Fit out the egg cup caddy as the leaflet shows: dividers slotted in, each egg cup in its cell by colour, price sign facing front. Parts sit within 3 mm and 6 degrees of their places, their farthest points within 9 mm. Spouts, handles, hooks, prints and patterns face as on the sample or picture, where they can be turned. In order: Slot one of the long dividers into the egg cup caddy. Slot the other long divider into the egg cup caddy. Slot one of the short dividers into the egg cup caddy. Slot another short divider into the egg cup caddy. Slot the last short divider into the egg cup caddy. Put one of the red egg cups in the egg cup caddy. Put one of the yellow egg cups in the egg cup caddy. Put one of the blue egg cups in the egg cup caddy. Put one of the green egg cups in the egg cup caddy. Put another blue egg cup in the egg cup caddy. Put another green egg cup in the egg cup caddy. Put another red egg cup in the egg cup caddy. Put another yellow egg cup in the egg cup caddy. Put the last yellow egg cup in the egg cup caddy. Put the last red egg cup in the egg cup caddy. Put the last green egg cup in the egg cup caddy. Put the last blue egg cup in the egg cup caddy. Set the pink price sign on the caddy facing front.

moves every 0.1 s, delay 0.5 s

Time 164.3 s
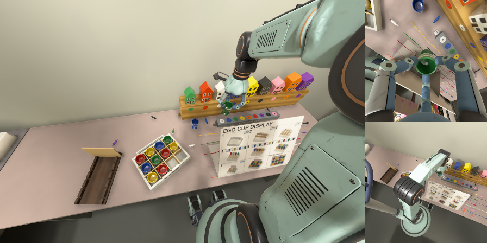C553 R550605353500600500591499541039t500473646i524514646m476514646e549511272

R456518469499511501500
R459520468499511501500
R461523468500511501500i482487491
R462525467500511501500
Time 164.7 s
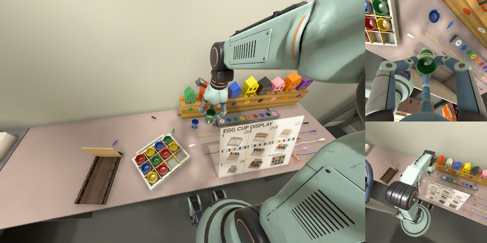C553 R531606344501600501596499527039t500473646i524514646m476514646e547509265

R463526467500509501500
R466527469500507501500
R469527471500505501500
R473525474499503501500
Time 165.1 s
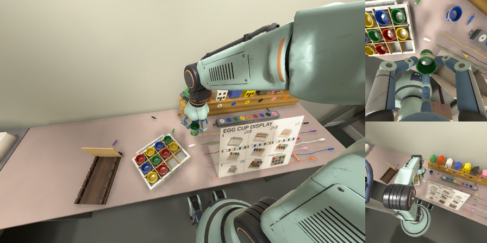C553 R510615328501600500600499508039t500473646i524514646m476514646e546509262

R479522478
R485518483500501501500
R489514487
R493510492
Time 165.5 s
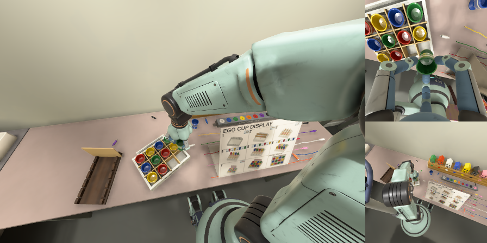C553 R496625316501600501600499497039t500473646i525514646m477514646e542509264

R496506496
hold
R500501500
hold
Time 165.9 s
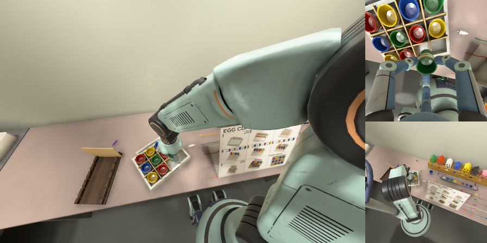C553 R486635305500600500600500494039t500473646i525514646m477514646e536511267

hold
R500505500
R500512500
R500521500
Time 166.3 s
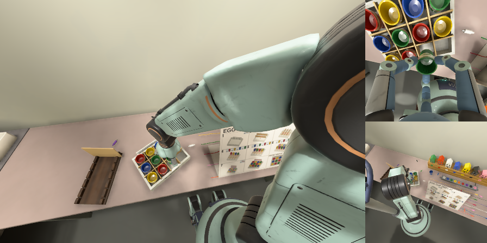C553 R484638303500600500600500494039t500473646i525514646m477514646e534512268

R500527500
R500528500
R500524500
R500517500
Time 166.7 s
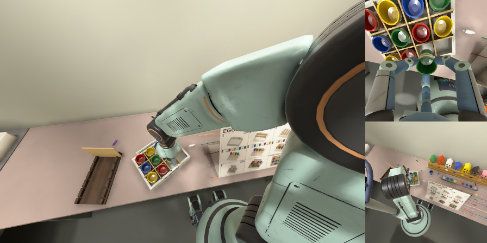C553 R484639303500600500600500494039t500473646i525514646m477514646e533512269

R500511500
R500506500
R500503500
hold
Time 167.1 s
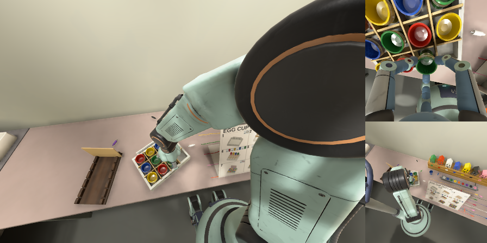C553 R484649303500600500600500494039t500473646i525514646m477514646e527516275

R500501500
Rt500516494m517489492
hold
Rt500512496i486490494m513492495
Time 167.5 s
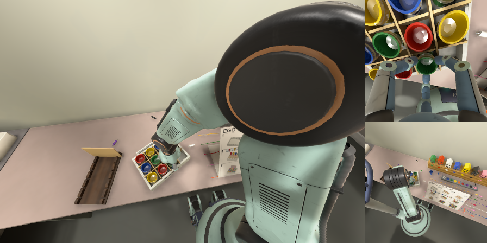C553 R484655303500600500600500494039t500473646i525514646m477514646e524518278

Rt500504499i495497499m505497499
R500500500t500499500i501500500m499501500
Rt500497500i503501500m497502500
R499499500t500495500i504502500m496502500
R499495500t500483500i514508500m485508500
R500488500t500484500i513508500
R502478501500499500500
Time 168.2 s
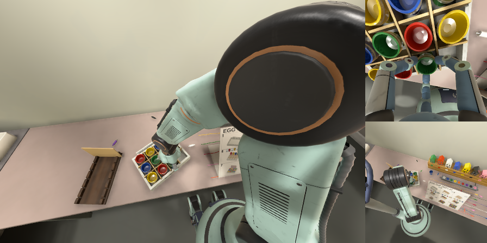C553 R484655304500600500600500494041t500472646i525514647m476514646e523518278

R502469504500497500500t500496500i504503500
R505466510500492500500i501501500
R508468515500487500500
R510473519499483500500
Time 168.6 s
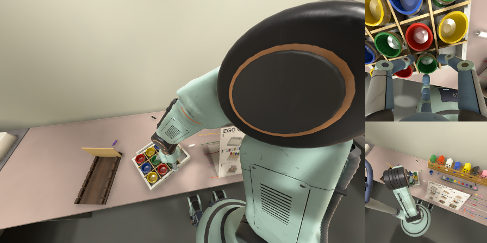C553 R484653303500600500600500494060t500461647i533519647m468519647e524518277

R510479520499481500500
R511484522500481499500
R512486523500481499500
R512489524500480500500
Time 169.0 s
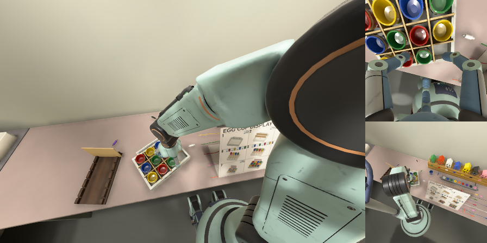C553 R485642306500600501600500500076t500454647i540523647m461523646e532513271

R512491525500480500500
R513492525500481500500
R513493525500481500500
R514495525501481499500
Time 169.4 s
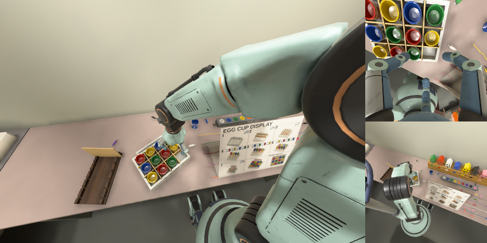C553 R491632315500600500595500530076t500454647i540523647m460523646e537511269

R513497526501481499500
R513498526500480500500
R514499526500480500500
R514500526500481500500
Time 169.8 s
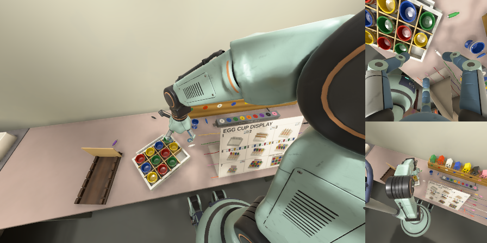C553 R496627326499600499583501556076t500454647i540523647m460523646e538512271

R513503525500481500500
R513505525501480500500
R513507526501480499500
R513509525500481499500
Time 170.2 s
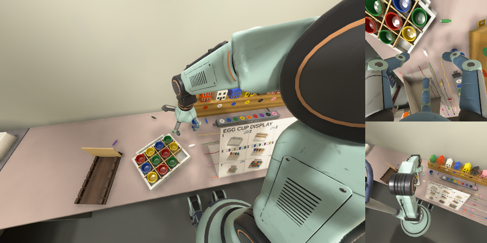C553 R501626336500600500566501575076t500454647i540523647m460523646e538513275

R512512524500481500500
R511515522500481500500
R511517521501481500500
R511522521501482500500
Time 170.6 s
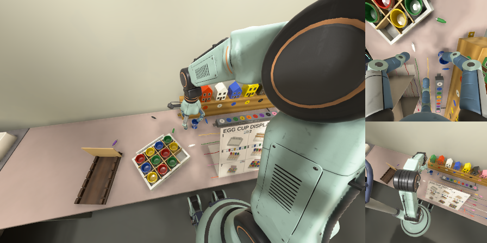C553 R508628349499600500537500593076t500454647i540523647m460523646e538516281

R510525519500484500500
R507526515500490500500
R505523510501495500500
R503517506501498500500
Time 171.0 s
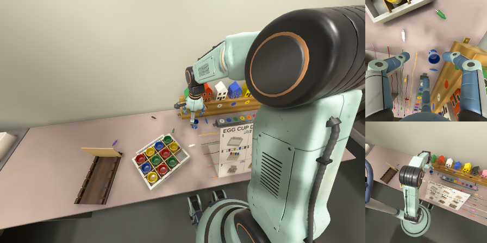C553 R513633359500600499510501600076t500454647i540523647m460523646e537521290

R502511502
R500506501
hold
R500500500
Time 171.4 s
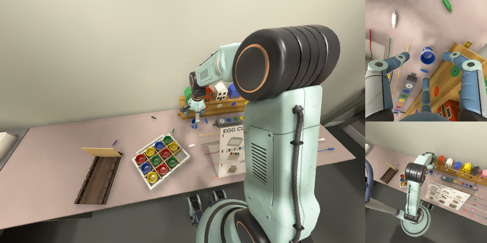C553 R517644366500600499490501600076t500454647i540523647m460523646e536527299

hold
hold
hold
R501508501t500505500i495497500m504498500
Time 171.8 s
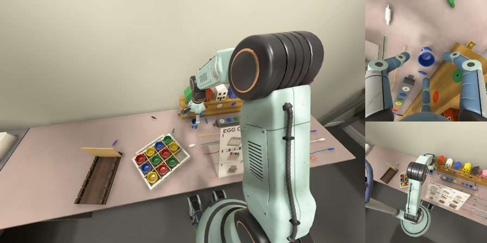C553 R517648368500600500489500599076t500454647i540523647m460523646e536530302

R502516502
R502519502t500505500m504498500
R501517500t500505500i495497500m504498500
R500512499t500505500i495497500m504498500
R500507500t500505500i495497500m504498500
R500503500t500505500i495497500m504497500
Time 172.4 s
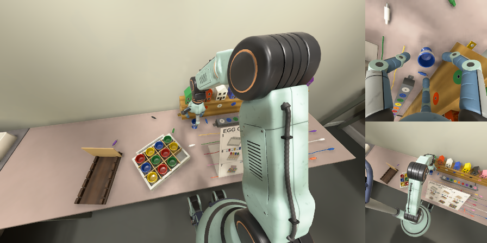C553 R518650368500600500489500599073t500456647i538522647m462522646e536531303

Rt500505500i495497500m504497500
R500500500t500505500i495497500m504497500
Rt500505500i495497500m504498500
Rt500505500i495497500m504498500
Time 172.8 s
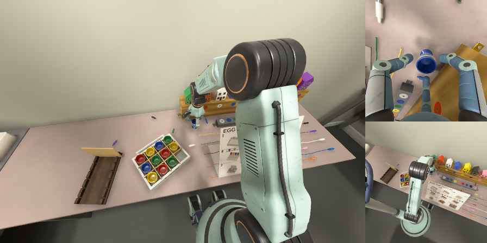C553 R518657368500600500489500599061t500462647i532519647m466520646e535534306

Rt500505500i495497500m504498500
Rt500505500i499499500m504498500
Rt500501500i498499499m501500500
Rt500506498i490495496m508496497
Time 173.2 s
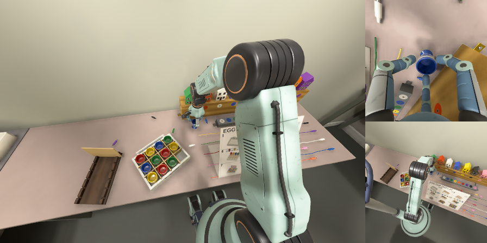C553 R518657368500600500489500599049t500468647i527515647m471517646e535534307

Rt500511495i483491492m515491494
Rt500516493i478488489m520488491
R500495500i479489490
R500488500t500514494m520489491
R498477496500499500500
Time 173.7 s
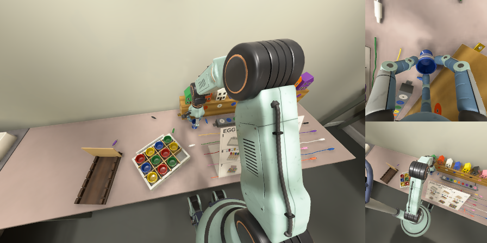C553 R518657368500600500489500599042t500473647i525514647m473516647e535534307

R496468490500498500500
R491462479500494500500
R486463468500491500500
R483467459499490500500
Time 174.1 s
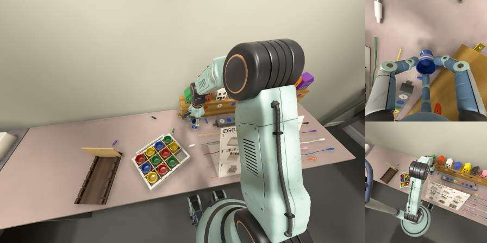C553 R518656368500600500489500599039t500474646i523513646m473515646e535534306

R481473455499489500500
R481478453499489500500
R481482451499489500500i481489491m521490492
R480488449499488500500
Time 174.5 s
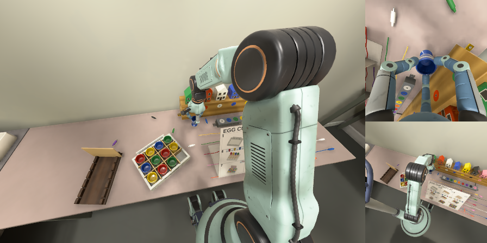C553 R516644363500600501485499599039t500474646i523513646m473515646e536526298

R480495449499489500500
R482503454499490500500
R483510461499492500500
R486516470499495500500
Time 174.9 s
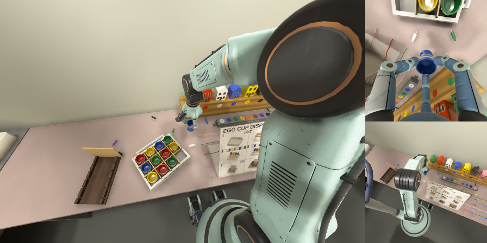C553 R508632345500600501470499595039t500474646i523513646m473515646e538516281

R490518479499497500500
R494516488
R497513494
R499508498500500501500
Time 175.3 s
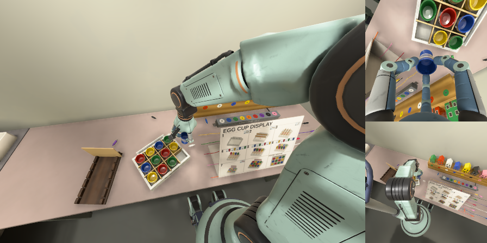C553 R500629324500600501454500589039t500474646i523513646m474515646e540511269

Ri479490491m520490491
hold
R500500500
hold
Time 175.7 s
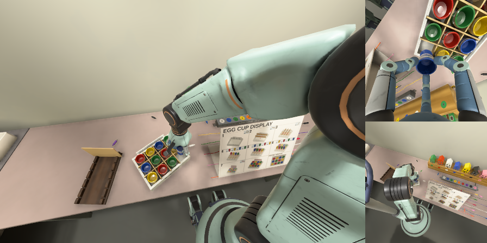C553 R496635314501600500450500587039t500474646i523513646m474515646e538511269

hold
R500505499
R500511499
R499520500
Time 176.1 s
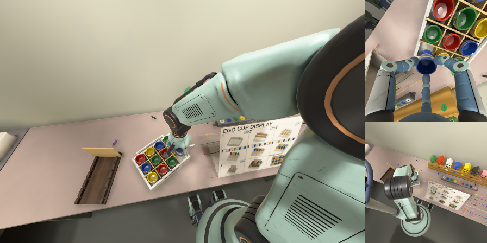C553 R495638313500600500450500587039t500474646i523513647m474515646e537512270

R500527500
R500527500
R500523500
R500518500
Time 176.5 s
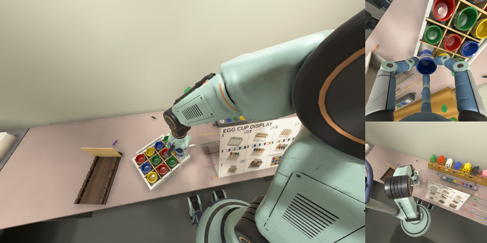C553 R495639313500600500450500587039t500475646i523513647m474515646e537512270

R500511500
R500506500
R500503500
R500501500
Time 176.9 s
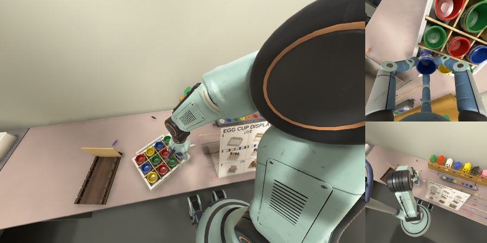C553 R495650313500600500450500587039t500475646i523513647m474515646e532515277

hold
hold
R500500500t500507498i489495496m511495496
Rt500501500i499500500m501500500
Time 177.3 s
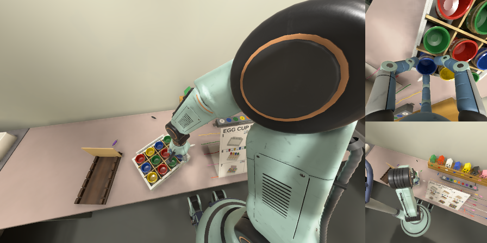C553 R495655313500600500450500587039t500474646i523513647m474515646e529518280

Rt500498500i502501500m498501500
R500499500t500496500i503502500m497502500
R500495500t500493500i507504500m495503500
R500488500t500493500m495503500
R499477500500499500500i504503500m499500500
R496468500500497500500
R490464499500492500500
R483464499500487499500
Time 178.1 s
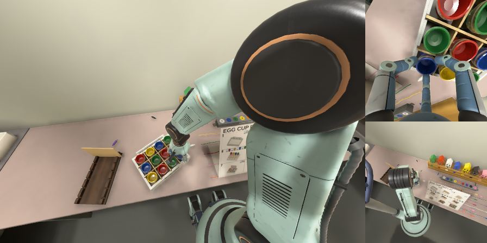C553 R495655313500600500450500587043t500473646i525514647m472516647e529518280

R480471500500484499500
R479478500499482500500
R478482500499481500500
R478484500500481500500
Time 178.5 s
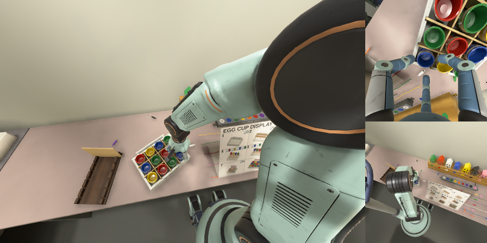C553 R495647313500600500449500586055t500465646i531518647m468519647e533514274

R477486500500481500500
R476487500500480500500
R476488500500480500500
R476489500499480500500
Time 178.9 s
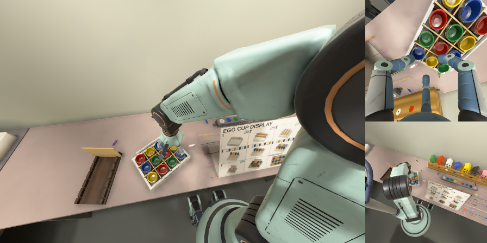C553 R487632312500600500430500571055t500465646i531518647m469518646e536512269

R475490500499481501500
R475491500500481501500
R475492500500481500500
R474492500500481500500
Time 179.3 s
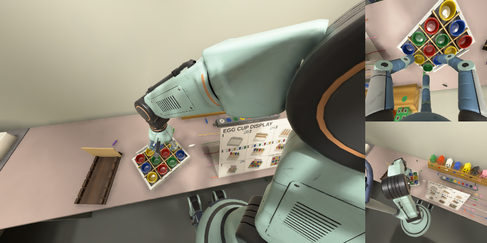C553 R478626312501600500414500552055t500465646i531518647m469518646e533512269

R474493500500480500500
R475494500500480500500
R474494500500481501500
R473495501500481501500
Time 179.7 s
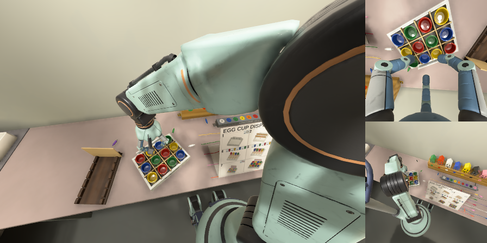C553 R466621312500600500402500521055t500465646i531518647m469518646e529514271

R474495500500481500500
R474496500500481500500
R473497500500481500500
R473497501500481500500
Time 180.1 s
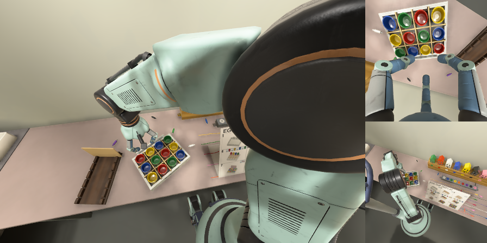C553 R456618312501600500400501495055t500465646i531518647m469518646e522516273

R473498501500480500500
R473499500500480501500
R474500500500481501500
R474500500500481500500
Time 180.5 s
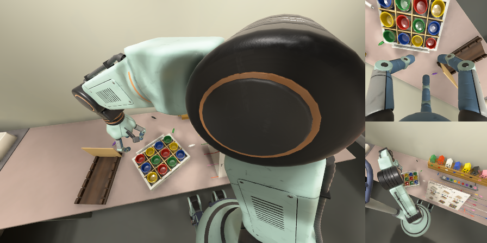C553 R443616312500600500407500463055t500465646i531518647m469518646e515520274

R473501500500481500500
R473502500500481500500
R473503501500480501500
R473505501500480501500
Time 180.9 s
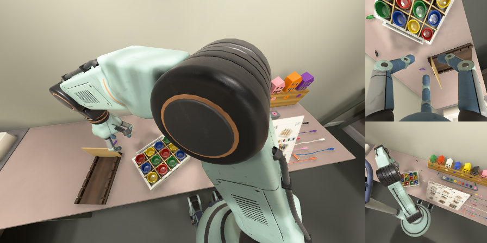C553 R432615312500600500422500437055t500465646i531518647m469518646e507525276

R474507501500481500500
R474509501500481500500
R474512501500481500500
R474514500500481500500
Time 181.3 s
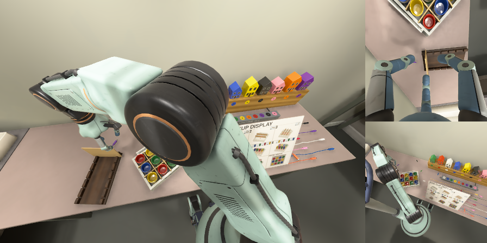C553 R420615312501600500443500418055t500465646i531518647m469518646e498532278

R473519501500483501500
R473524501500486501500
R478526501500491500500
R484524501500495500500
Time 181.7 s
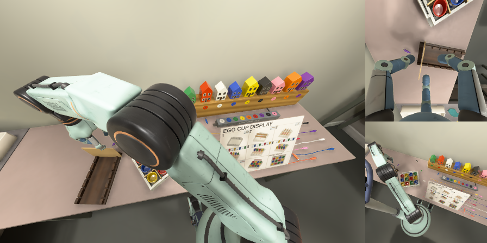C553 R409618312501600500469500405055t500465646i531518647m469518646e488541279

R490518501
R495513501
R498507501
R500503501
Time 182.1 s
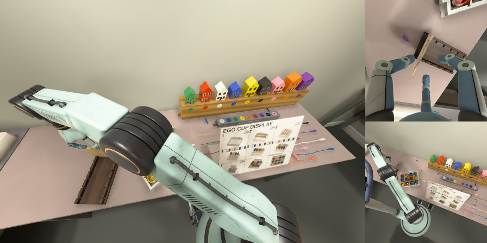C553 R397626312500600500495500400055t500465646i531518647m469518646e478556280

hold
hold
hold
R500509500t500504500i495497499m504498500
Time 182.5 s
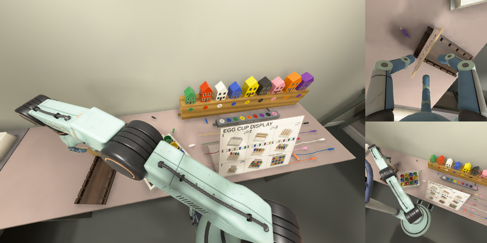C553 R393634312501600500499500400055t500465646i531518647m469518646e473566280

R500518501
R500520501500499500500t500504500i495497500m504498500
R500516500t500504500i496498500m504498500
R501511500t500504500i496498500m504498500
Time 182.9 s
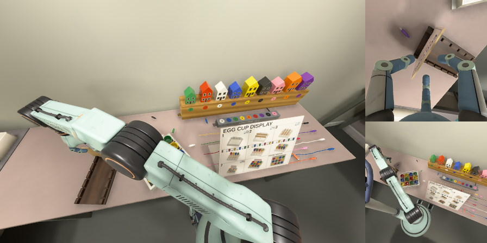C553 R392635313500600500499500400055t500465646i531518647m469518646e473566280

R500506500t500504500i496497500m504498500
R500503500t500504500i496497500m504497500
Rt500504500i496498500m504497500
Rt500504500i496498500m504497500
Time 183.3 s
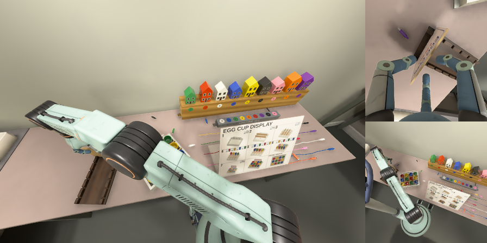C553 R392641313500600500500500400046t500469646i526515646m473516646e473567281

Rt500504500i496498500m504498500
Rt500504500i496498500m504498500
Rt500504500i496497500m504498500
Rt500504500i496497500m504498500
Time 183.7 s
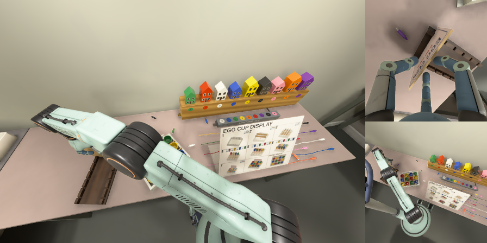C553 R393644313500600500500500400038t500473646i523513646m477514646e472568281

Rt500504500i496497500m504498500
Rt500504500i496498500m504498500
Rt500504500i495498500m504497500
Rt500504500i495498500m504497500
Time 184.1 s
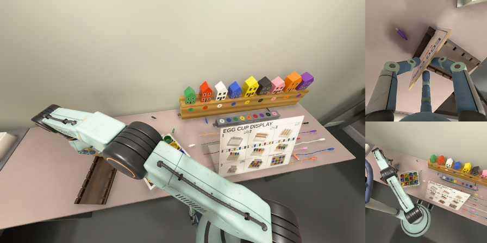C553 R393644313500600500500500400026t500478646i518510647m482511647e472568281

Rt500504500i495497500m504497500
Rt500504501i495497500m505498500
Ri495497500m505498500
Rt500499500i495497500m503498500
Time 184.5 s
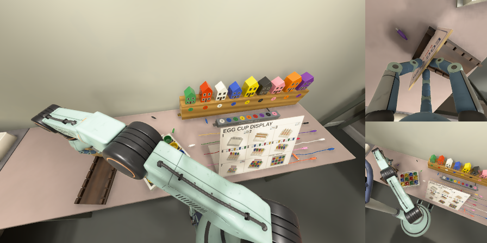C553 R393644313500600500500500400016t500483646i513507647m486508647e472568281

Rt500512493i485490489m514491490
Rt500524484i473483475m526484477
Rt500532477i466479462m535480464
Rt500530478i467480464m533481466
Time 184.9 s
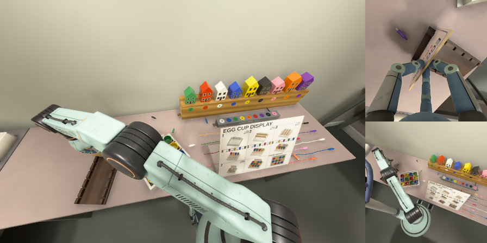C553 R393644313500600500500500400007t500487647i508505647m490506647e472568281

Rt500530479i467480465
R500499500m533481467
R500494500
R500488500
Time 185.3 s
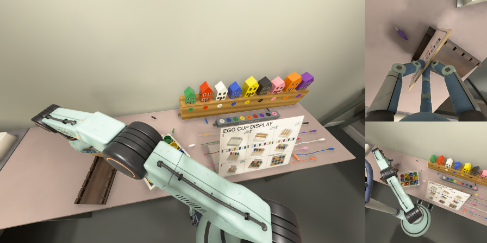C553 R393644313500600500500500400000t500489646i505503646m494503646e472568281

R500479500500501501500
R502471500500502501500
R506468501500507500500
R509470502500513500500
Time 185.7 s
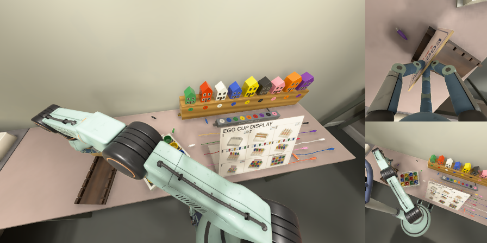C553 R393644313500600500500500400000t500490645i504503646m494503645e472568281

R511475503500517500500
R512480503500519500500
R512484502500520499500
R513486502500520499500
